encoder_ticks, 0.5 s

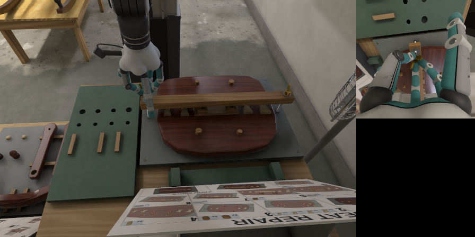R joints -1 36 119 0 25 -119, 501 7 990, -1 0 -100, -50 87 1, 11, tips 0 -14 147, 94 -31 143, 8 11 147, -8 11 147, -89 -29 145. Torso joints 867. Base. Camera 958 70 1435, -61 4 -79, 6 100 1
2040,2462,3407,2050,2329,691,11,0,-14,147,94,-31,143,8,11,147,-8,11,147,-89,-29,145,867,0,0,2048

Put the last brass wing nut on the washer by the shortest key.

2042,2471,3407,2059,2313,682,0,0,-3,141,94,-31,143,2,3,142,-2,2,141,-89,-29,146,867,0,0,2048
